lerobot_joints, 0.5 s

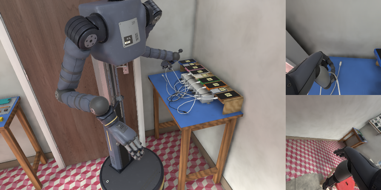R joints -28 13 17 131 29 -71 -14, 340 -300 219, 0 0 -100, 99 17 0, 96, tips 15 -12 123, 21 106 124, 4 106 125, -13 107 122, -28 104 102. L joints -39 11 49 91 -9 -89 140, -58 624 111, -8 36 -93, 99 -5 -11, 0, tips 16 -40 106, 19 -50 108, 6 -45 63, -11 -43 56, -22 -42 51. Torso joints 936. Base. Camera 752 -672 830, -55 64 -54, 78 62 -5
{"right_j1.pos": -27.6, "right_j2.pos": 13.2, "right_j3.pos": 17.0, "right_j4.pos": 131.5, "right_j5.pos": 28.5, "right_j6.pos": -70.6, "right_j7.pos": -13.8, "right_grip.pos": 100, "right_thumb_x.pos": 15.0, "right_thumb_y.pos": -12.1, "right_thumb_z.pos": 123.0, "right_index_x.pos": 21.1, "right_index_y.pos": 105.7, "right_index_z.pos": 124.2, "right_middle_x.pos": 3.9, "right_middle_y.pos": 106.4, "right_middle_z.pos": 125.3, "right_ring_x.pos": -12.6, "right_ring_y.pos": 106.8, "right_ring_z.pos": 121.6, "right_little_x.pos": -28.2, "right_little_y.pos": 104.4, "right_little_z.pos": 102.2, "left_j1.pos": -38.7, "left_j2.pos": 11.1, "left_j3.pos": 48.7, "left_j4.pos": 91.5, "left_j5.pos": -9.1, "left_j6.pos": -89.5, "left_j7.pos": 140.5, "left_grip.pos": 0, "left_thumb_x.pos": 16.4, "left_thumb_y.pos": -40.1, "left_thumb_z.pos": 106.4, "left_index_x.pos": 19.4, "left_index_y.pos": -49.8, "left_index_z.pos": 107.6, "left_middle_x.pos": 6.3, "left_middle_y.pos": -45.1, "left_middle_z.pos": 62.9, "left_ring_x.pos": -10.5, "left_ring_y.pos": -42.9, "left_ring_z.pos": 55.7, "left_little_x.pos": -22.3, "left_little_y.pos": -42.2, "left_little_z.pos": 50.8, "t1.pos": 936.4, "forward.pos": 0.0, "left.pos": 0.0, "turn_left.pos": 0.0}

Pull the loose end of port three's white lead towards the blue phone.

{"right_j1.pos": -27.6, "right_j2.pos": 13.3, "right_j3.pos": 17.0, "right_j4.pos": 131.5, "right_j5.pos": 28.6, "right_j6.pos": -70.6, "right_j7.pos": -13.8, "right_grip.pos": 100, "right_thumb_x.pos": 14.9, "right_thumb_y.pos": -12.0, "right_thumb_z.pos": 123.1, "right_index_x.pos": 21.1, "right_index_y.pos": 105.6, "right_index_z.pos": 124.3, "right_middle_x.pos": 3.9, "right_middle_y.pos": 106.3, "right_middle_z.pos": 125.3, "right_ring_x.pos": -12.6, "right_ring_y.pos": 106.7, "right_ring_z.pos": 121.6, "right_little_x.pos": -28.2, "right_little_y.pos": 104.3, "right_little_z.pos": 102.2, "left_j1.pos": -38.0, "left_j2.pos": 10.7, "left_j3.pos": 51.5, "left_j4.pos": 91.2, "left_j5.pos": -10.0, "left_j6.pos": -91.3, "left_j7.pos": 143.3, "left_grip.pos": 0, "left_thumb_x.pos": 18.4, "left_thumb_y.pos": -49.0, "left_thumb_z.pos": 101.4, "left_index_x.pos": 20.3, "left_index_y.pos": -43.8, "left_index_z.pos": 103.4, "left_middle_x.pos": 6.2, "left_middle_y.pos": -44.8, "left_middle_z.pos": 63.1, "left_ring_x.pos": -10.7, "left_ring_y.pos": -43.1, "left_ring_z.pos": 55.5, "left_little_x.pos": -22.0, "left_little_y.pos": -42.2, "left_little_z.pos": 50.7, "t1.pos": 936.6, "forward.pos": 0.0, "left.pos": 0.0, "turn_left.pos": 0.0}
